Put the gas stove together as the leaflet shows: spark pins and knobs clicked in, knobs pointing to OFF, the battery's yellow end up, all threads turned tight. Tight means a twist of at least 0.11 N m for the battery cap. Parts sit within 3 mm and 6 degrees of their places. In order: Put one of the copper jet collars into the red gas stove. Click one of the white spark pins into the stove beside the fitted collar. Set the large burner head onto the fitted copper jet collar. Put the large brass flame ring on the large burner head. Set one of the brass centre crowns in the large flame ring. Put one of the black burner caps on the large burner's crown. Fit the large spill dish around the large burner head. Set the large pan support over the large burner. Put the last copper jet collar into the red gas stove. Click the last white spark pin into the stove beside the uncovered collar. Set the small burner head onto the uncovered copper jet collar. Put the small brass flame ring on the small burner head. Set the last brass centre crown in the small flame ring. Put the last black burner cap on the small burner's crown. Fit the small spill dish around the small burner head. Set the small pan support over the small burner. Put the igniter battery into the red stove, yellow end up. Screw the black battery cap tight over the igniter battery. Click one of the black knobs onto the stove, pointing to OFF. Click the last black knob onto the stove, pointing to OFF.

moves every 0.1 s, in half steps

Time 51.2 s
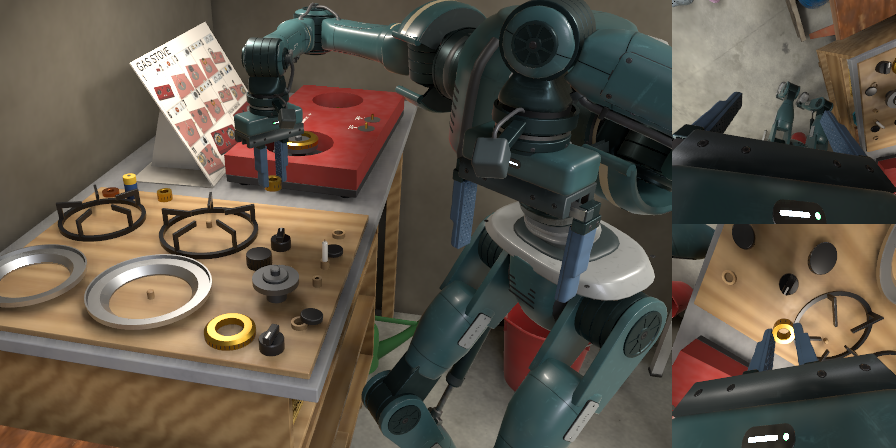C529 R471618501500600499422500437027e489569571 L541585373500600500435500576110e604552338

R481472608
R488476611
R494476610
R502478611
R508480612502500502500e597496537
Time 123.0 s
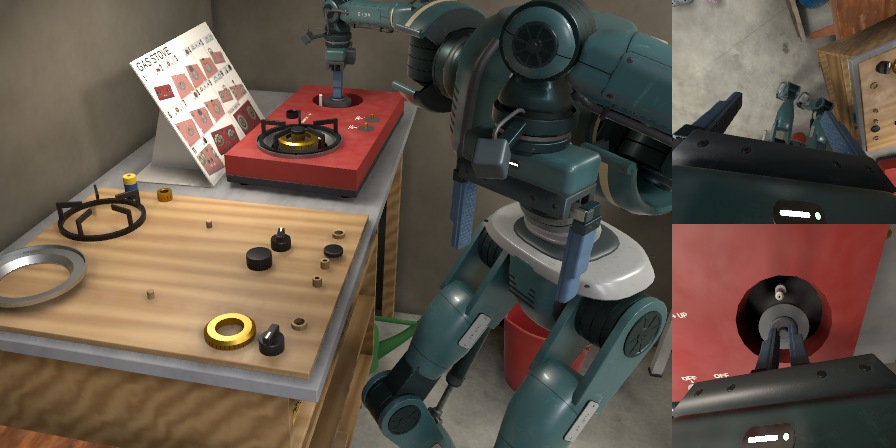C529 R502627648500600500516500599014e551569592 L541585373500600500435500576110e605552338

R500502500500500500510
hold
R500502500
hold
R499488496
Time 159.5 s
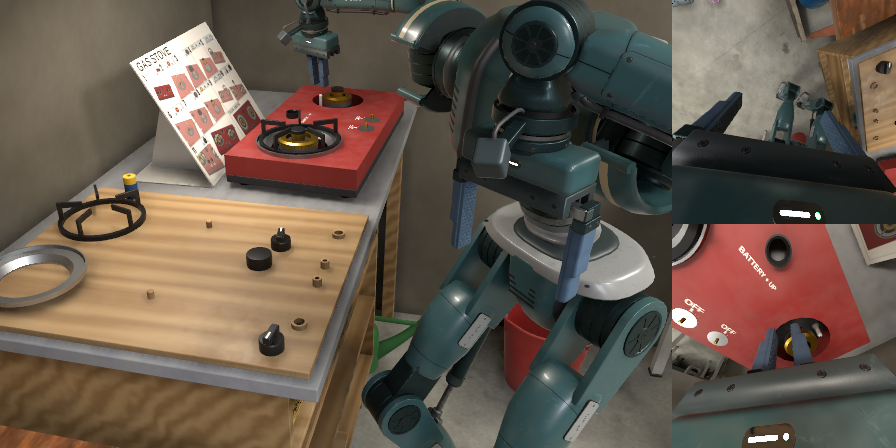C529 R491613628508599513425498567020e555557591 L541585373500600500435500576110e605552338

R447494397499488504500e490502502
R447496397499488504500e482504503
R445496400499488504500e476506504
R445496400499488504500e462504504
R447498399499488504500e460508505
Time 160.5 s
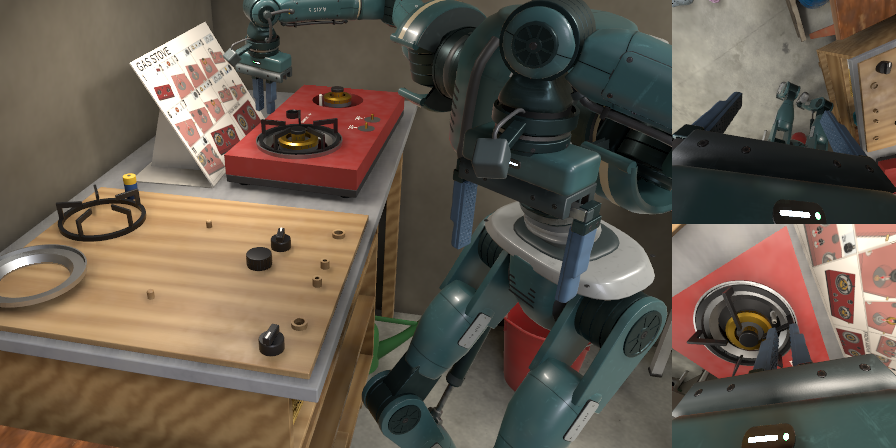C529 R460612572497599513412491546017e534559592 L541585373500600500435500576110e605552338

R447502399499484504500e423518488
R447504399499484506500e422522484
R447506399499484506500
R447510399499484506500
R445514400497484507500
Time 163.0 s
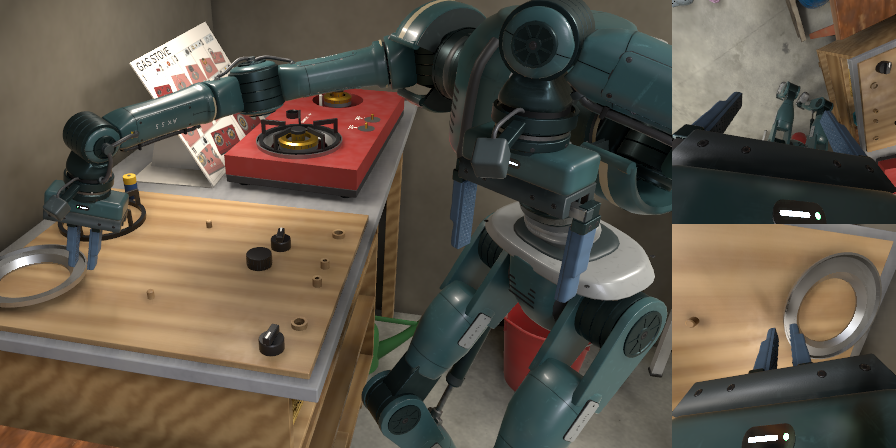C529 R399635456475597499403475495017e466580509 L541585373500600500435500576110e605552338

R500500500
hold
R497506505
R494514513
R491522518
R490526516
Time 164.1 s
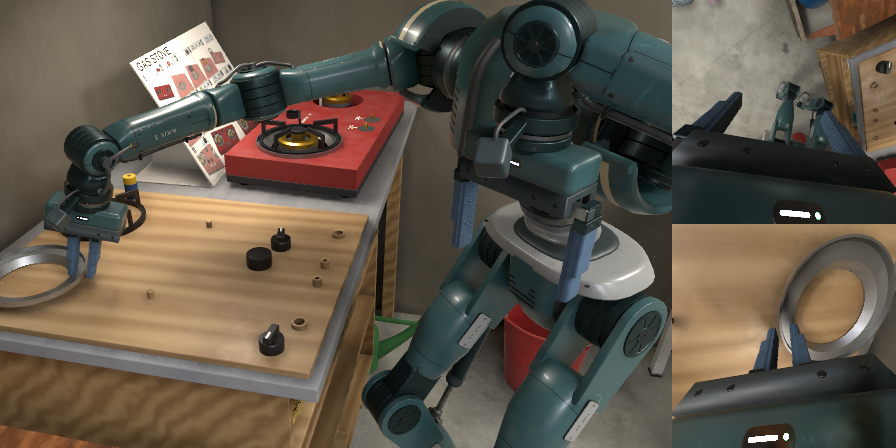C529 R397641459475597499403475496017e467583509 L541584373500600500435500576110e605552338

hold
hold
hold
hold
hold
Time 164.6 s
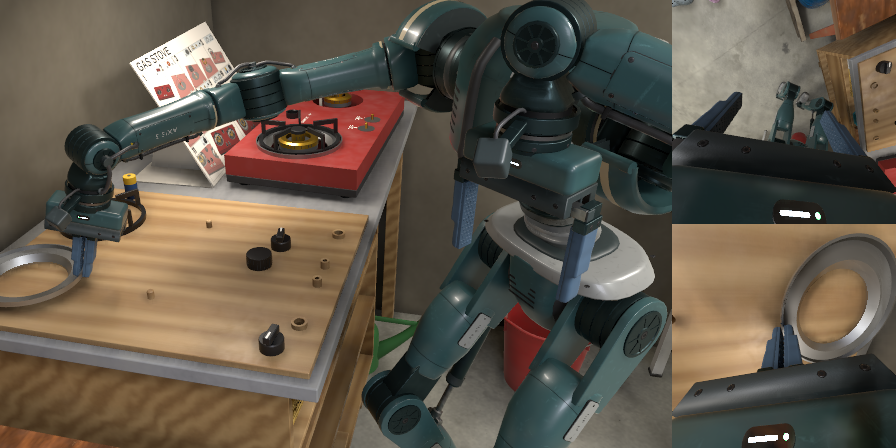C529 R397641459475597499403475495004e467583509 L541585373500600500435500576110e605552338

hold
hold
R498494500
R498478502
R505454507500502500500
R515436516500506502500
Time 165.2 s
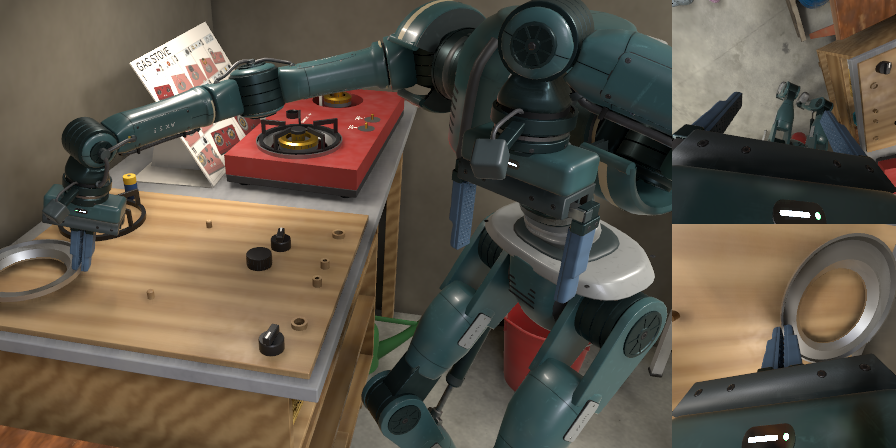C529 R397637460476597499403475495004e466581511 L541585373501600500435500576110e604552338

R530428534500512502500
R542428548500516500500
R552428558500518500500
R559426563500522500500
R562430569500524500500
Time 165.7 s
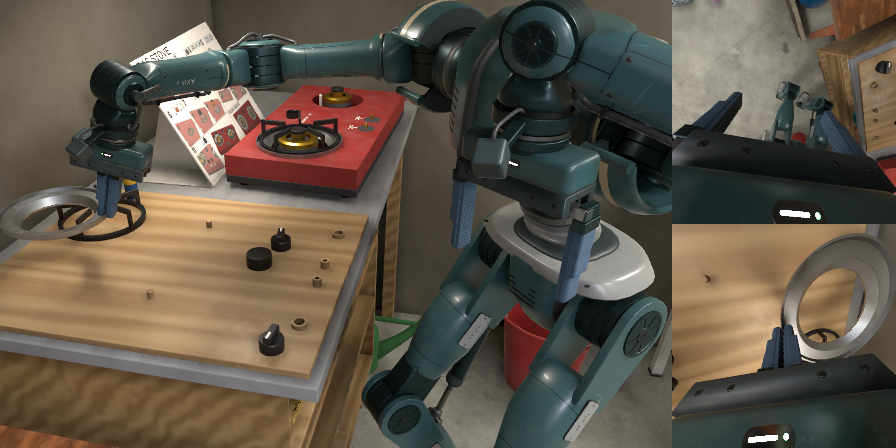C529 R407620470475597502404474507004e467574531 L541585373500600500435500576110e605552338

R564436570500526500500
R567444576500528500500
R570454580500530500500
R569466584500532500500
R571474586502534500500
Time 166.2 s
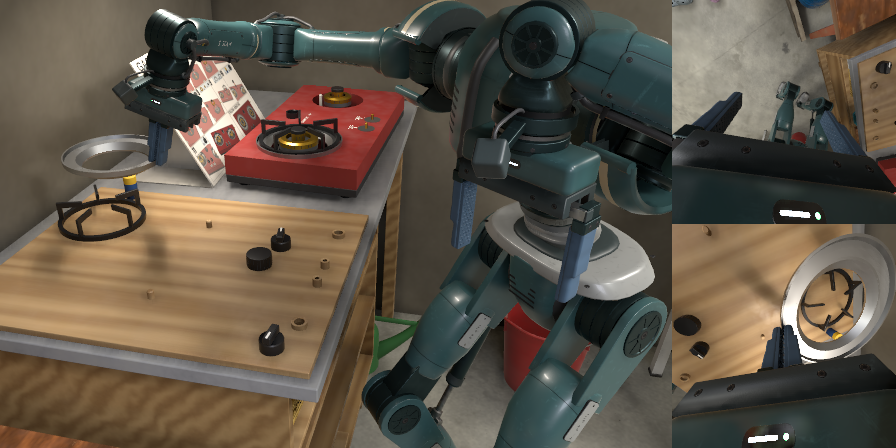C529 R426605492475597508410474534004e474570552 L541585373500600500435500576110e605552338

R572476590502534500500
R572478590500534500500
R570478590500536500500
R568480592502538500500
R566480594502538500500
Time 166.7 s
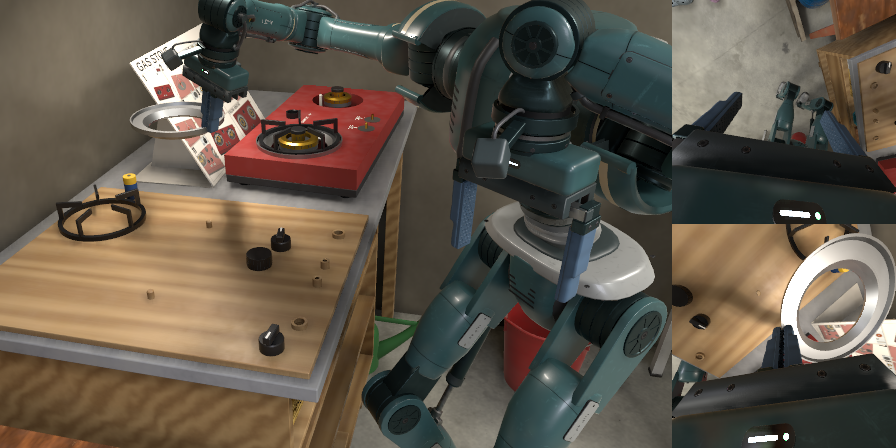C529 R445599516479596516425474561004e489568571 L541585373500600500435500576110e605552338

R567484596500538500500
R565488597500538500500
R563494597502538500500
R561496597502538500500e597492549
R559498600502538500500e604494542
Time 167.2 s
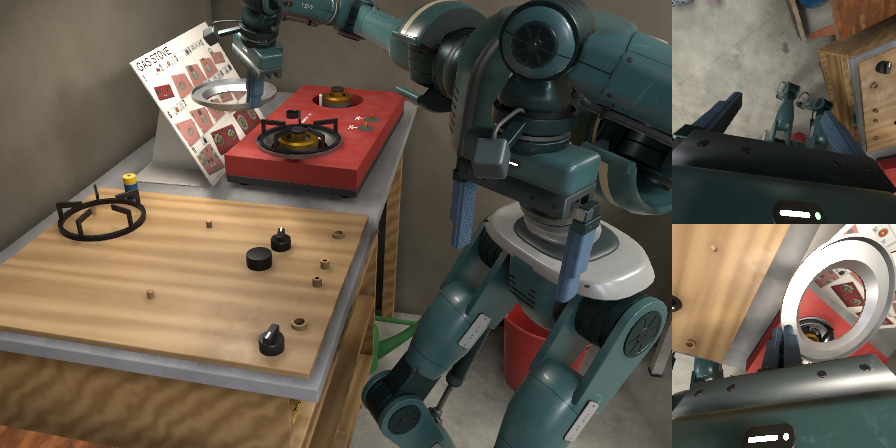C529 R462597541486596522450474583004e513564586 L541585373500600500435500576110e605552338

R557498602500538500500e615478534
R555498600502536500500e619454523
R553498601502536500500e621434508
R549498601502534500500e612426494
R546496606502534502500e601438485
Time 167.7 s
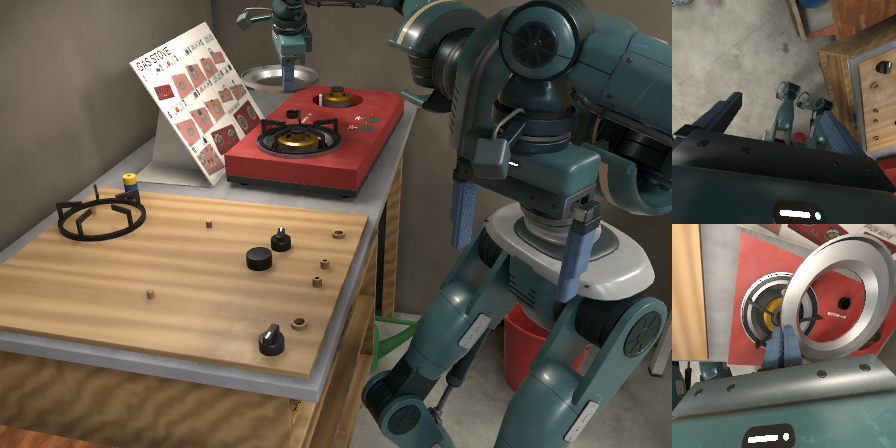C529 R476597568494597525480474595004e544552591 L541585373500600500435500576110e605552338

R544496606502534502500
R542496607502534500500
R538496605502532500500
R534498606504530499500
R532502608504528499500e524516498
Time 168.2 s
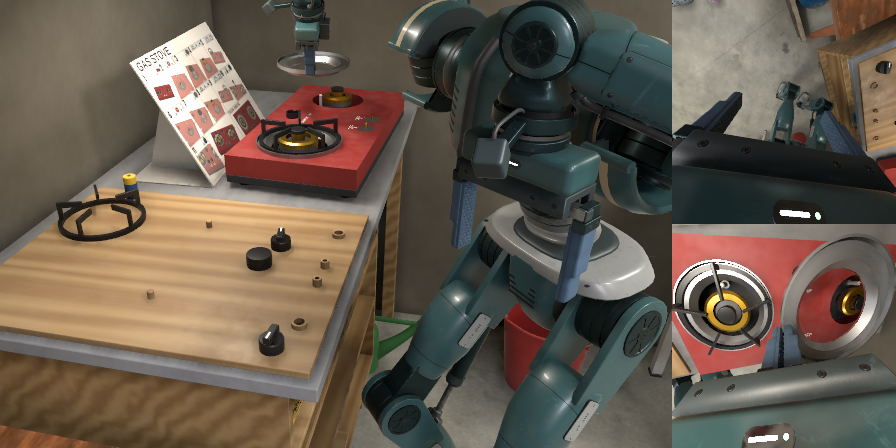C529 R487596596502596526509474596004e560547588 L541585373500600500435500576110e605552338

R528512609502526500500e514522502
R524522608502524500500e505518503
R518530598504522499500
R512536585504518499500
R509540567502514500500
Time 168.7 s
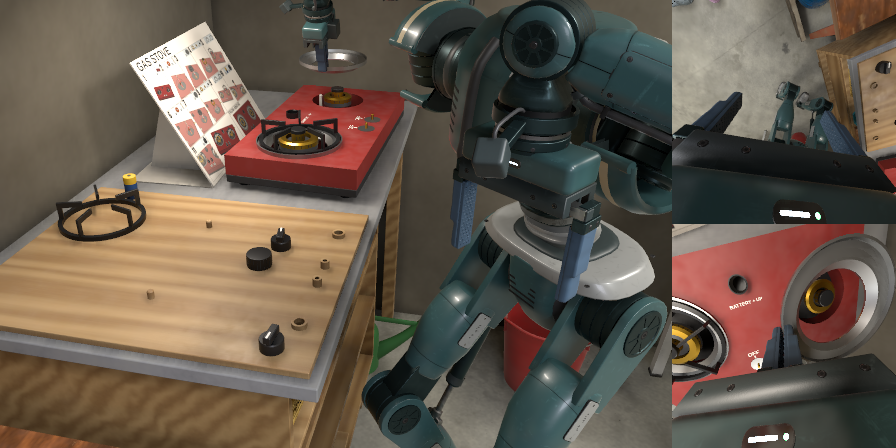C529 R493603623508596526529473592004e561551588 L541584373500600500435500576110e605552338

R506540546502510500500
R502534524502506500500
R500526510502504500500
R498514502
hold
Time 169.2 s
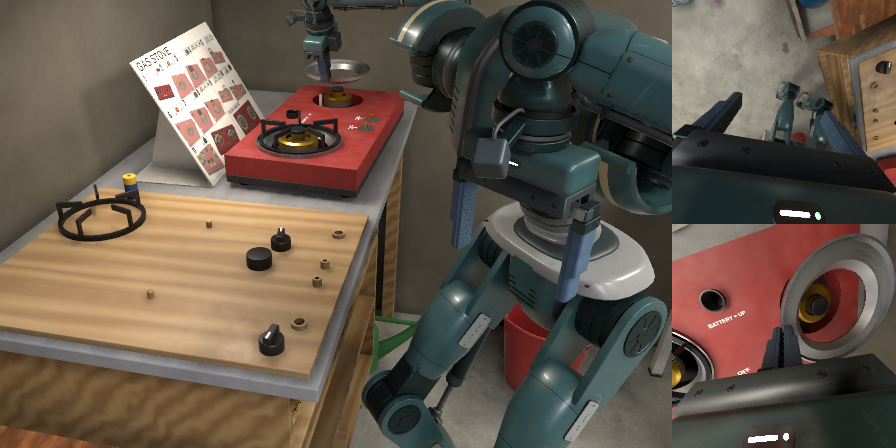C529 R494611629509596526535473590004e559553589 L541585373500600500435500576110e605552338

hold
R500498498
R500500498
R502510498
R502520500e502514502
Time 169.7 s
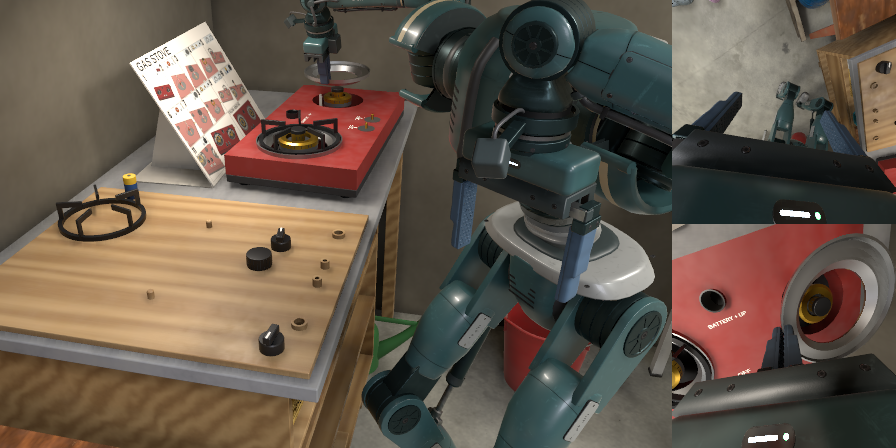C529 R494612629509596526535473590004e559553589 L541585373500600500435500576110e605552338

R502532500498500500500
R500542498
R500544498498500502500
R500540498
R502528500
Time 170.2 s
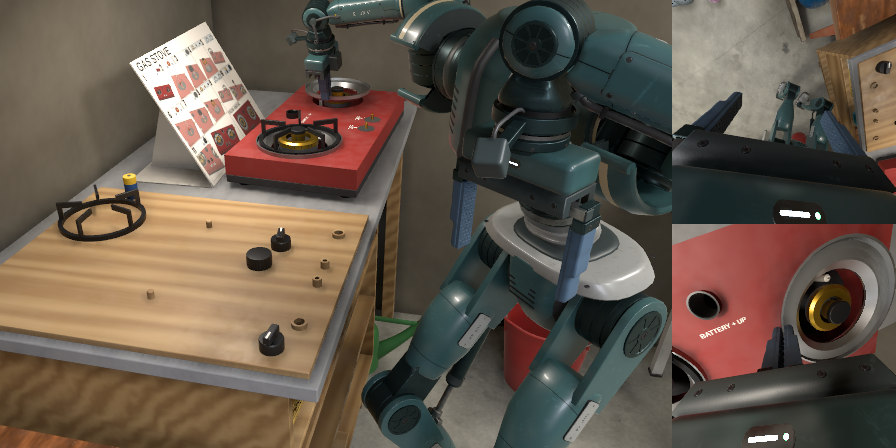C529 R494623629508597524535475590004e559557590 L541584373500600500435500576110e604552338

R500520500
R500516500
R500516500
R502514500
R502510500500500500500
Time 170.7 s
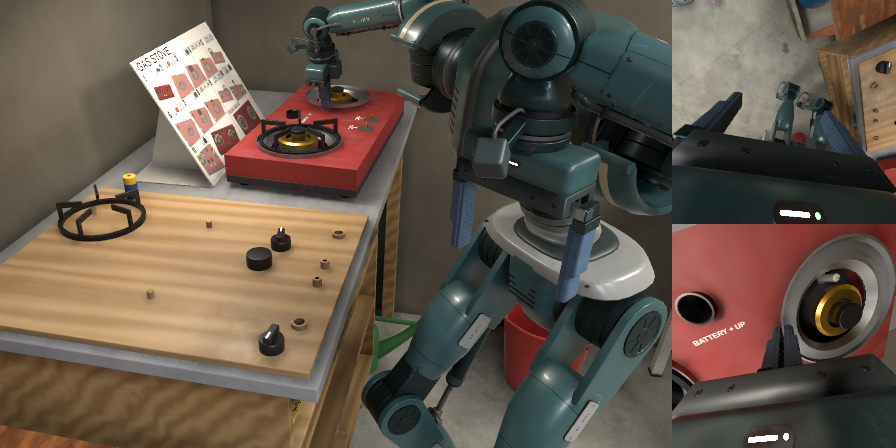C529 R494628629508597524535475590004e559558590 L541585373500600500435500576110e604552338

R500508500494500501500
R498506500490500504500
R498502500492500503500
R500500500
hold
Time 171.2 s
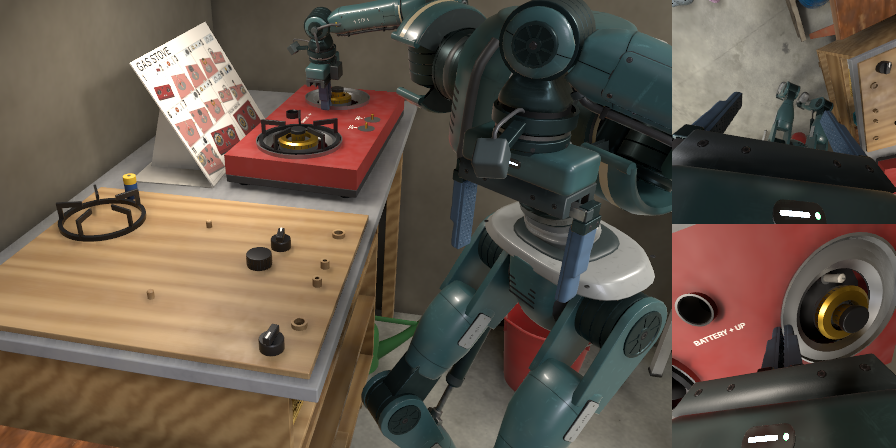C529 R494629629506598519535480591004e558559590 L541585373500600500435500576110e605552338

hold
hold
R500500500500500500511
hold
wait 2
R500498500
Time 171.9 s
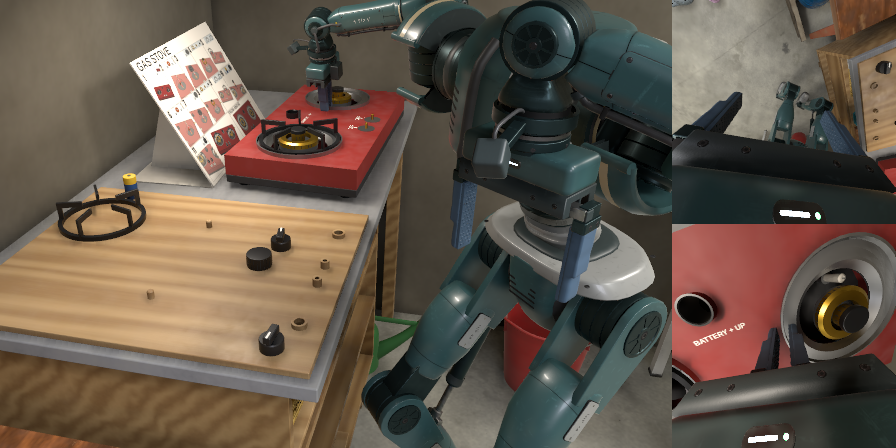C529 R494629629506598519535480591014e558559590 L541585373500600500435500576110e605552338

R501480496e506500499
R502460488e513492496
R503448459498500500500e523482492
R504448426498502500505e529478489
R505454406498502500500e531480489
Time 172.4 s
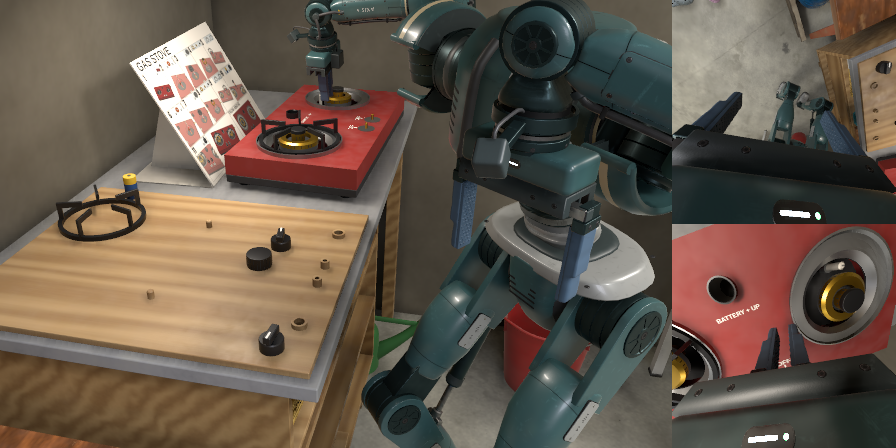C529 R495619620506598518536481591018e563556589 L541585373500600500435500576110e604552338

R503464396496502501500e523484490
R497472393e511488494
R492480390496502501500e502498500
R484488389496502501500
R478496390494502501500
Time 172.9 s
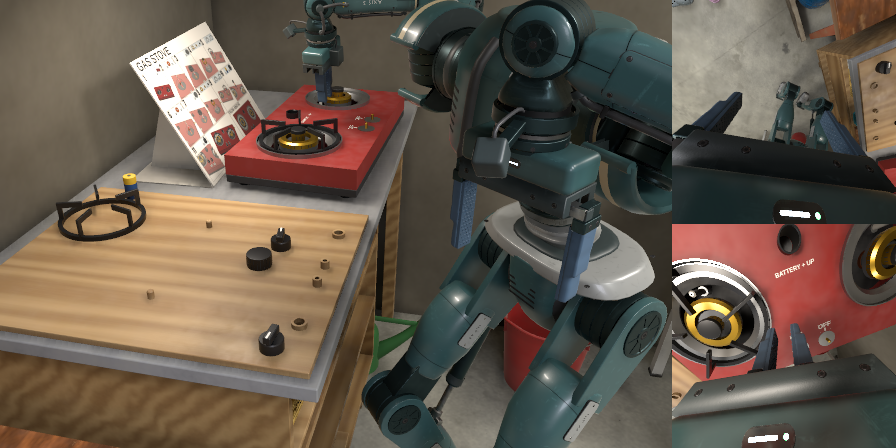C529 R493612592505599516537483591020e565554588 L541584373500600500435500576110e605552338

R470500391
R462500393496502501500
R454500396494504501500e419512515
R449500401e407520513
R444500404494502501500
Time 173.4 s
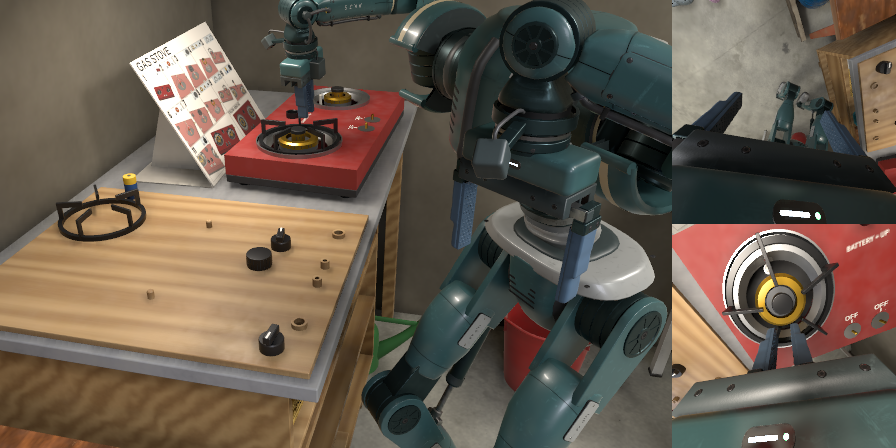C529 R484611567505599513539487591020e547555591 L541585373500600500435500576110e605552338

R438502409494502501500
R431504412494502503500
R427506417496502503500
R422508420496504503500
R419512424496504503500
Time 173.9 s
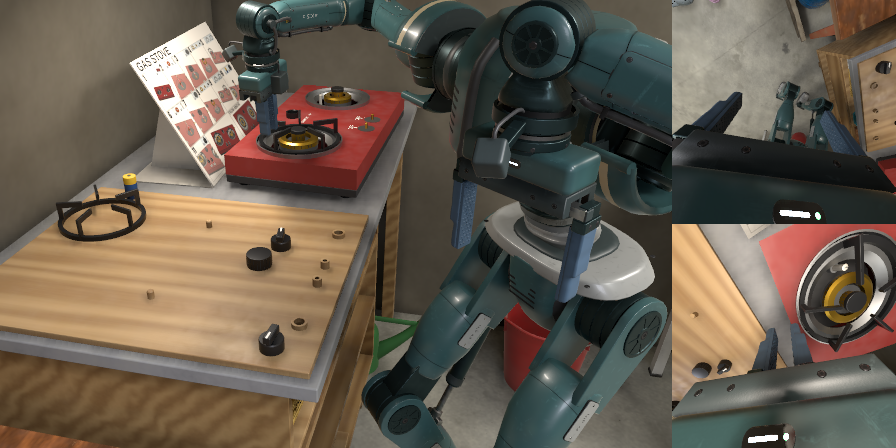C529 R464612542503600509542491590020e517561588 L541585373500600500435500576110e605552338

R415516429494502503500
R414516431
R410516436496502503500
R409516440496502503500
R405518443496502503500e426524435
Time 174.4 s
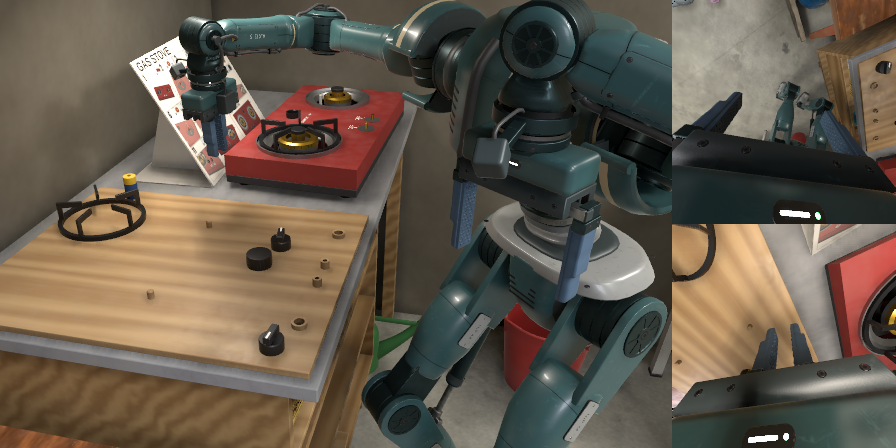C529 R441616524503600505544494590020e492571574 L541585373500600500435500576110e605552338

R404518447496502503500
R400518450497502505500
R401520451
R399518456497502505500
R398520458
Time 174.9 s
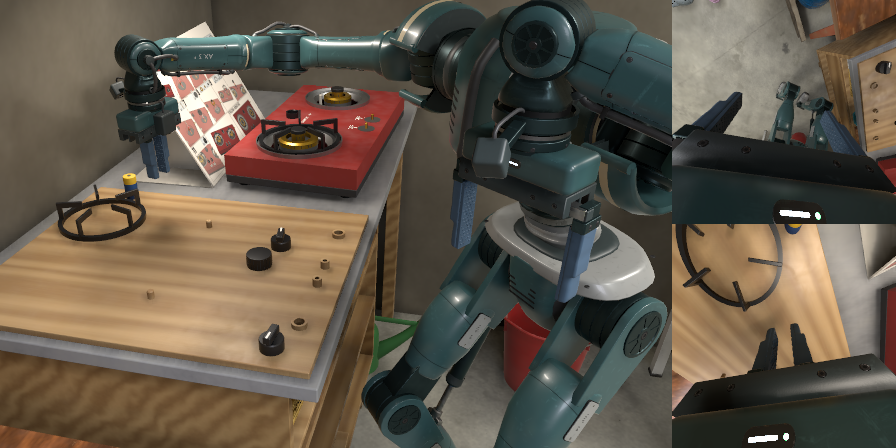C529 R415621510501600502546498589020e475576552 L541585373500600500435500576110e605552338

R403524463
R411528466498500502500
R435532476
R464536490
R484526501501500504500
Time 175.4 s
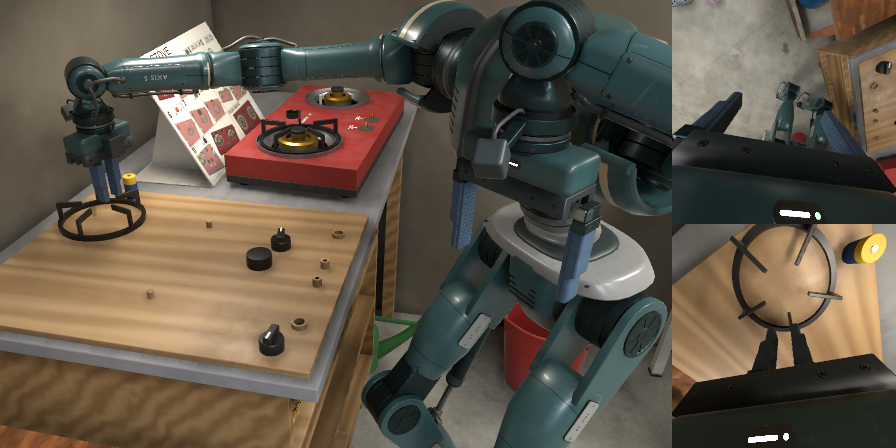C529 R397629502501600500546499589020e467577528 L541585373500600500435500576110e604552338

hold
hold
hold
R500500500
hold
R503506504500502500500
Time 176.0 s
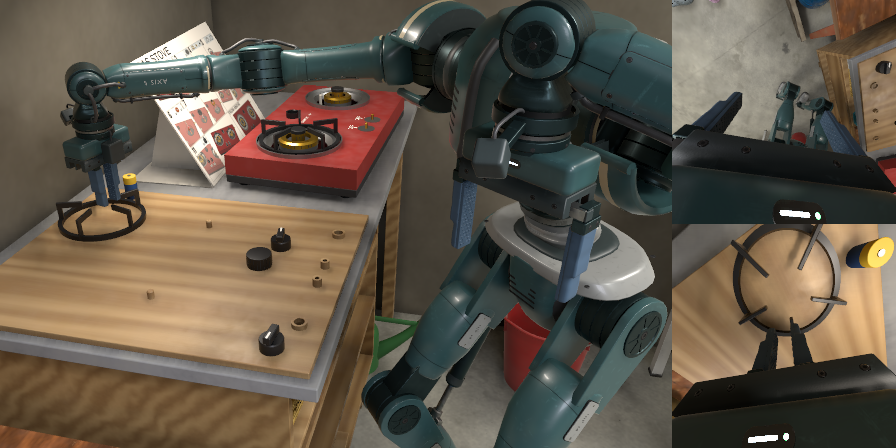C529 R396630502500600501546500589020e467577528 L541585373500600500435500576110e604552338

R508520513500506500500
R511530516500508500500
R506530511
R503522504
hold
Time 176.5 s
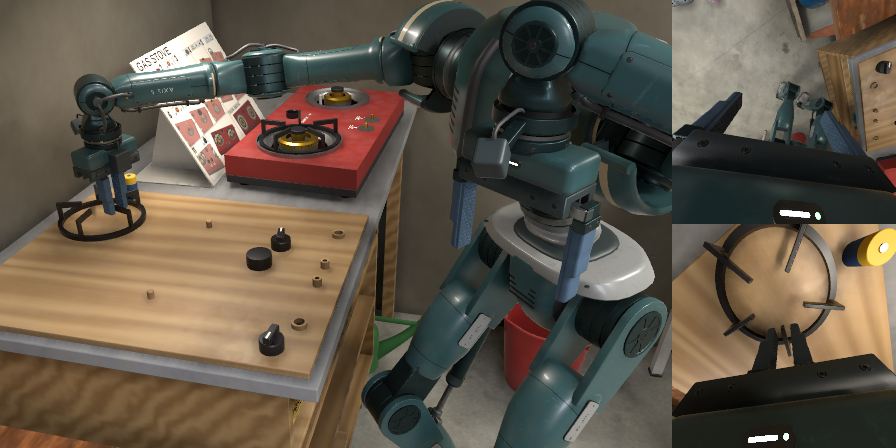C529 R398637505500600501550500587020e468580531 L541585373500600500435500576110e604552338

R500504500
R500500500498500500481
hold
R500500500500500500500
hold
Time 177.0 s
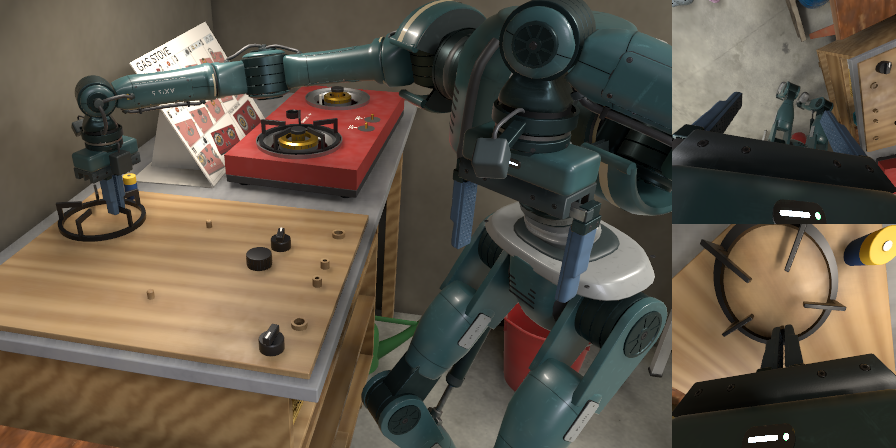C529 R398637505500600500550500587005e468580532 L541585373500600500435500576110e604552338

hold
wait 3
R500478500
R500452500
R509420503
R526404508
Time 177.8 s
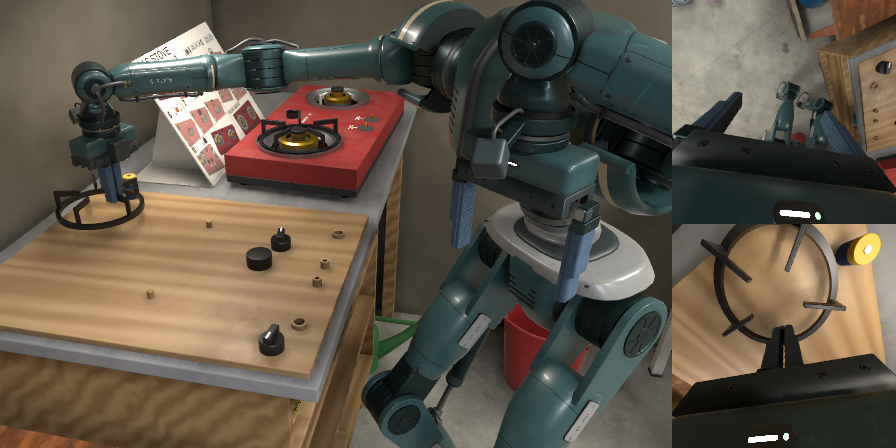C529 R398631505500600500549500587005e468577533 L541585373501600500435500576110e604552338

R554416521500502500500
R580438531500504500500
R595458537500506500500
R602468538500506500500
R602474542
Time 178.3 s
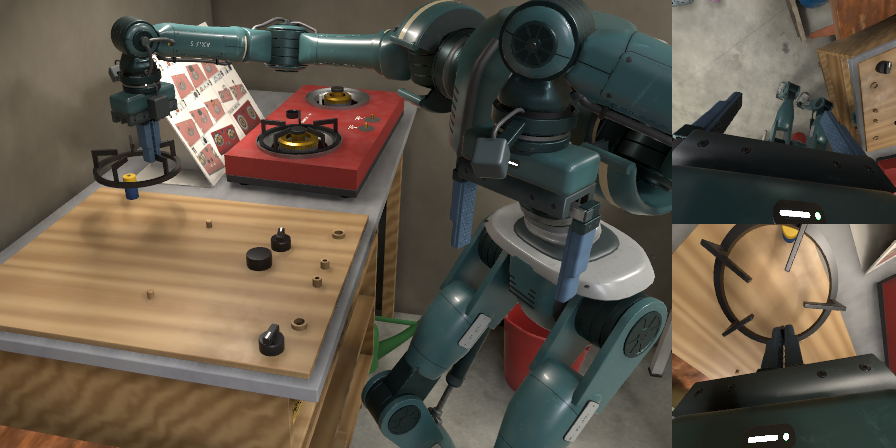C529 R419613513499600500553500585005e477574557 L541585373500600500435500576110e604552338

R601474544500504498500
R599474547500506498500
R599474549500508500500
R598476553500508500500
R597478557502508500500
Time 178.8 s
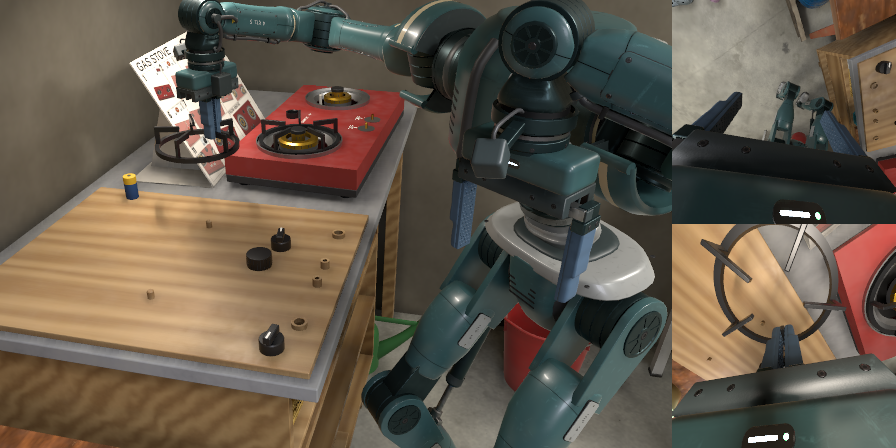C529 R445607525499600500557501582005e496568577 L541585373501600500435500576110e604552338

R593482560502506500500
R591484562500506500500
R590488566500508500500e615472546
R587492571500508500500e619480535
R583494575500508500500e628480526
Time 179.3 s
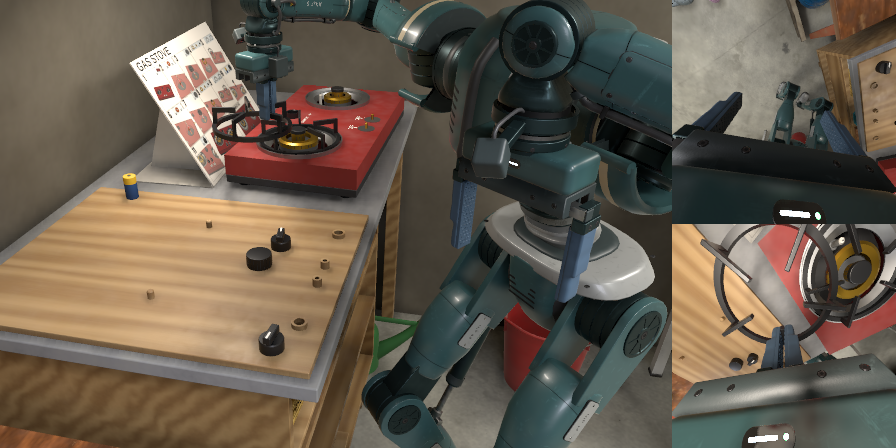C529 R469604542499600500562500578005e525561590 L541584373500600500435500576110e605552338

R578496580502508500500e628486515
R574494583502508500500
R571494586500508500500
R566496591502508500500
R560496593502508500500e602506481
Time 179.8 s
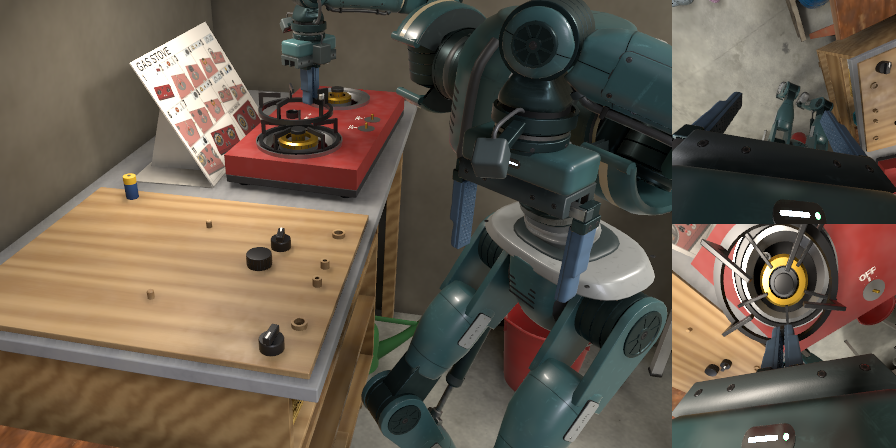C529 R488603564500600500568500573005e558558590 L541585373500600500435500576110e604552338

R554494594502508500500e582510478
R551496599502508500500e571512478
R545496602502508502500
R538494605502508502500e538520486
R534494606502506500500e515536495
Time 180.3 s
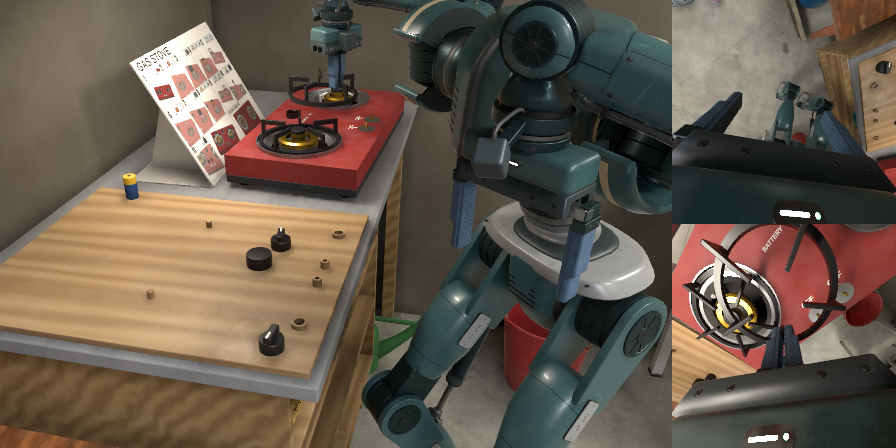C529 R501603590499600500573501568005e575561585 L541585373500600500435500576110e605552338

R528496607502506500500e506530499
R522498608502506502500e494512503
R518498609502506502500e485498507
R510496610502506500500e475488510
R506500610502506500500e464488514
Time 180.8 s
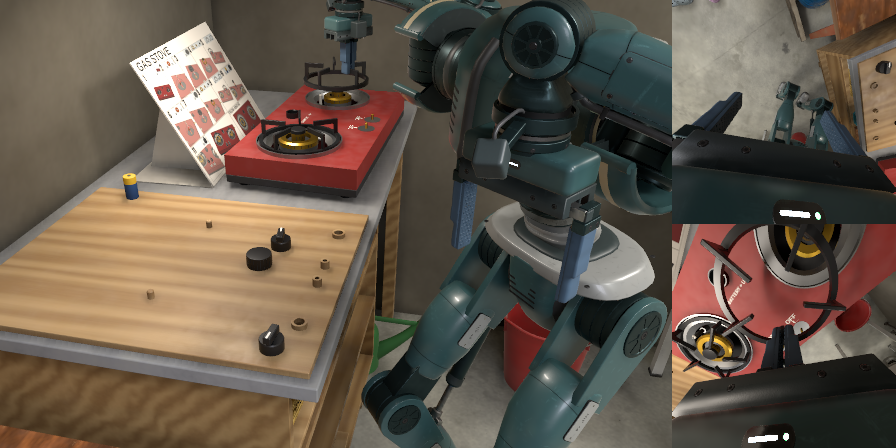C529 R508603619500600499577501564005e573565586 L541585373500600500435500576110e605552338

R504506609e458494515
R502514599504504501500
R497522567
R496526535
R496518513
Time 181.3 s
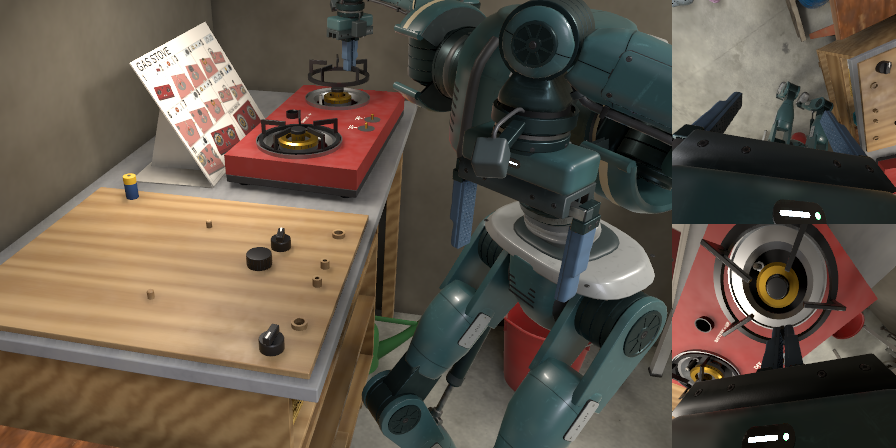C529 R509608640500600500578500562005e564564590 L541585373500600500435500576110e605552338

hold
hold
hold
hold
hold
R496518499500502500500
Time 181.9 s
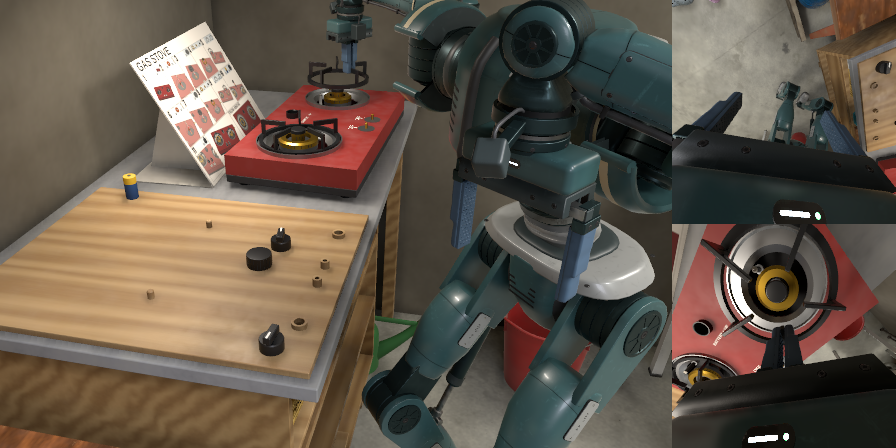C529 R509609640500600500579500562005e563565590 L541585373500600500435500576110e605552338

R495540497
R495548497
R500542498e502526500
R500528500e500522500
R500518500e502510500
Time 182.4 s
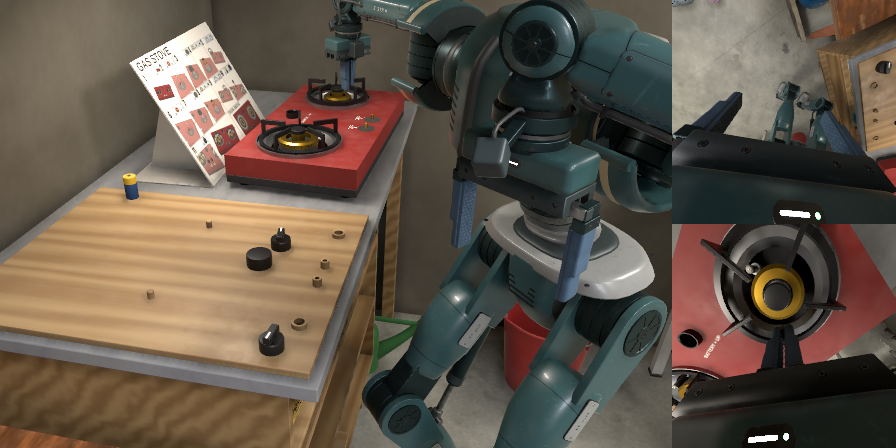C529 R508620640500600500579500561005e563570589 L541585373500600500435500576110e605551338

R500510500
R500504500
R500500500
hold
hold
R500502500500500500510
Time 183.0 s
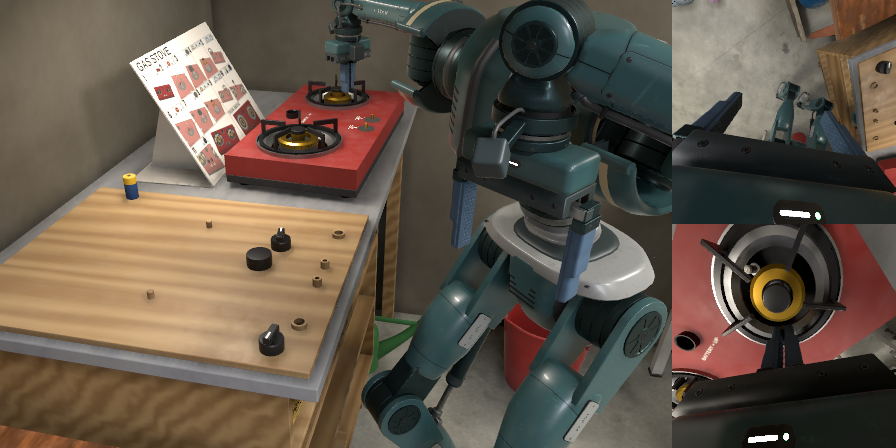C529 R508621640500600500579500561005e563570590 L541585373500600500435500576110e604552338

hold
hold
hold
R500488498
R500468498
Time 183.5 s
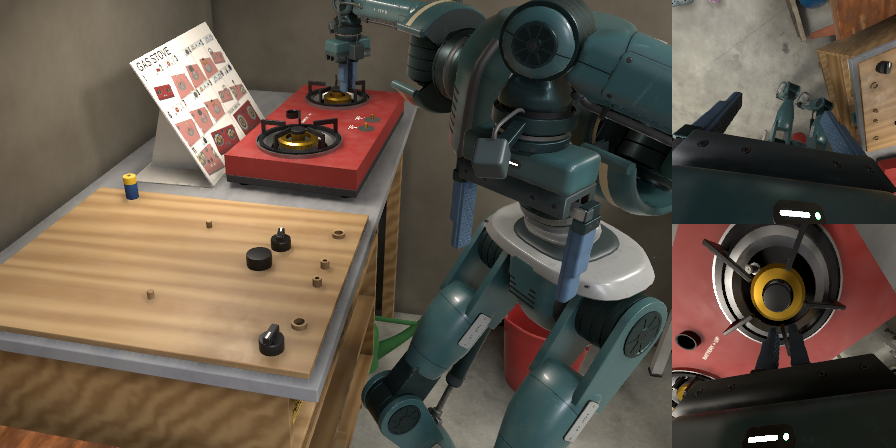C529 R508620639500600500579500561015e563570590 L541585373500600500435500576110e604552338

R501456480
R499456447502498500500
R499466417502498500523e546494486
R496480399500496502500e548506482
R494492391500494502500e540514483
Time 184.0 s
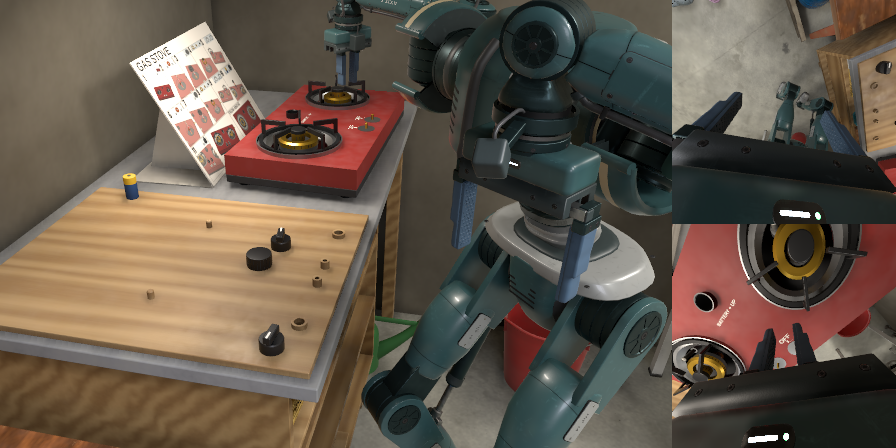C529 R507611621499600501578500563030e572567587 L541585373500600500435500576110e604552338

R490496388500494502500e522546488
R482498389500494502500e505574491
R474498393500492502500
R466498394500492502500e494492503
R460502395500492500500e492450511
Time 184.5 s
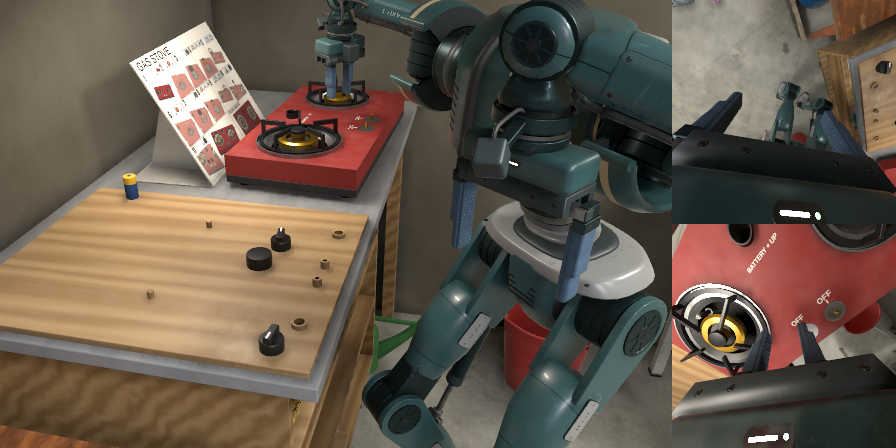C529 R501610593497600504573500568038e575576585 L541585373500600500435500576110e605551338

R453504396500490502500e470456517
R445504400500490502500e449482523
R436502407500490502500e427490526
R429504412500490502500e407490525
R424504419500490502500e396492521
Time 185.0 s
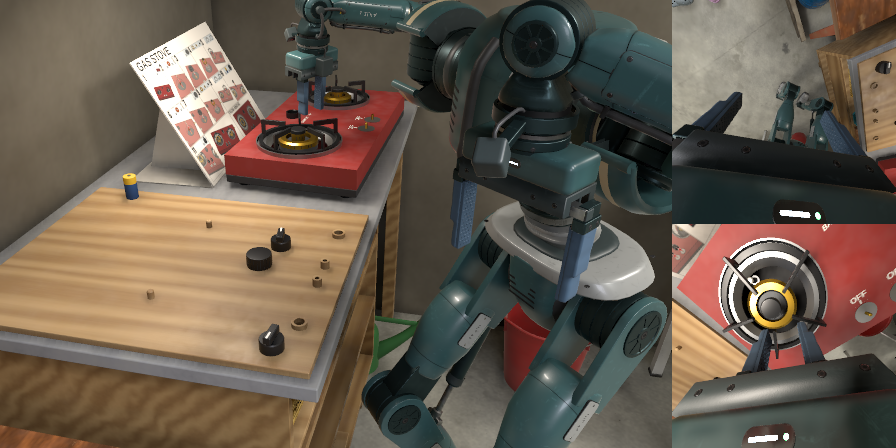C529 R485611568496600505567499574038e559569591 L541585373500600500435500576110e604552338

R419504424501490504500e391494514
R412504431501490504500e385494505
R409506438501490504500e384494497
R405506443503490504500e384494487
R402508449503490504500e389496478
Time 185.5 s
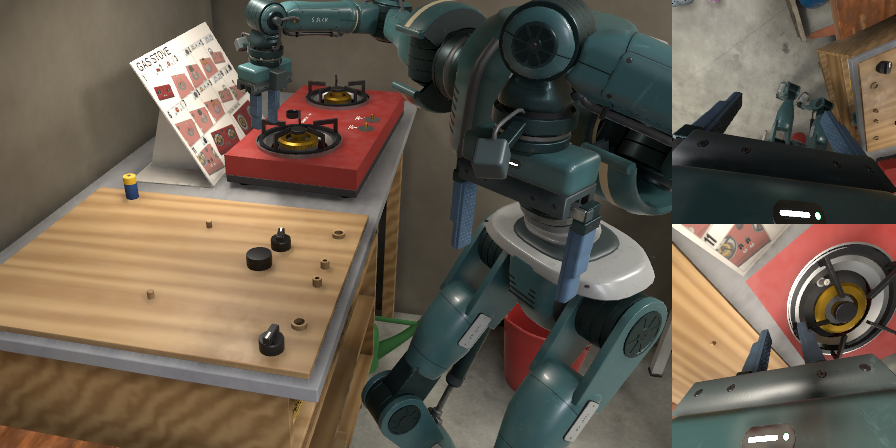C529 R461612551493600507560499580038e529567591 L541585373500600500435500576110e605552338

R399508454501490504500
R396512458501492504500
R395514465503492504500
R394516469501490504500
R394516473501490504500
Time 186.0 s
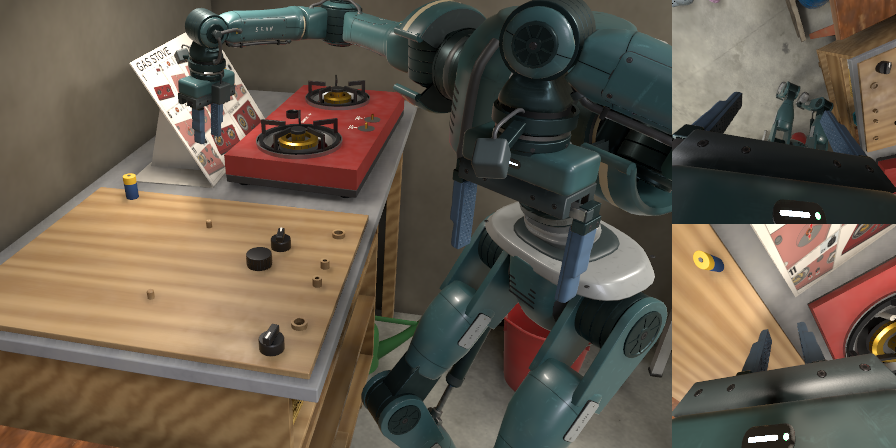C529 R433616541490599506553500585038e502567581 L541585373500600500435500576110e604552338

R393518477501492504500
R392518481503492504500
R390518486503494504500e428502435
R393520487501494504500e431500426
R395526489501494504500
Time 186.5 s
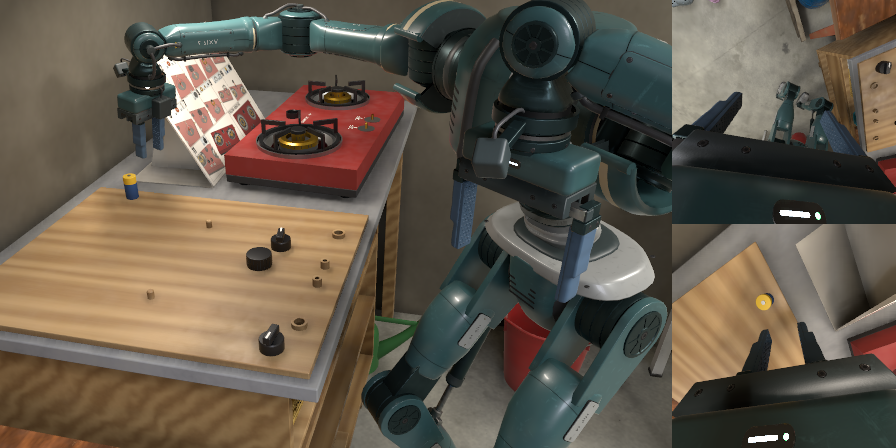C529 R405621536488599507548500588038e482568564 L541585373500600500435500576110e604552338

R417532491
R449536496503496504500
R478530502
R493516505
hold
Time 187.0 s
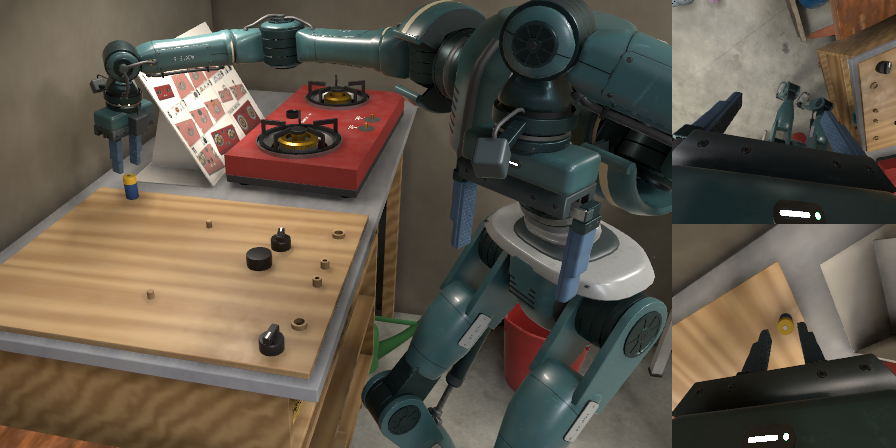C529 R395628535486599508545500589038e474571552 L541585373500600500435500576110e604552338

hold
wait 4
R500500502
hold
hold
hold
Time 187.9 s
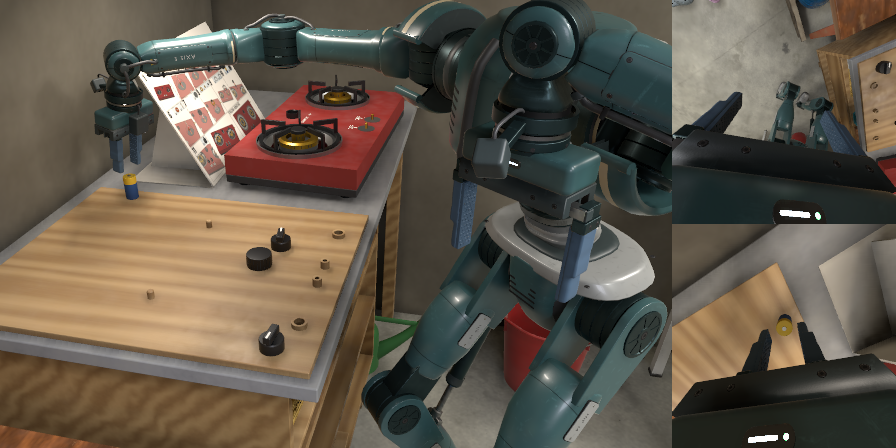C529 R395628536486599508546500589038e475571552 L541585373500600500435500576110e604552338

R502516500
R502530498498500500500
R500532498
R498524500
hold
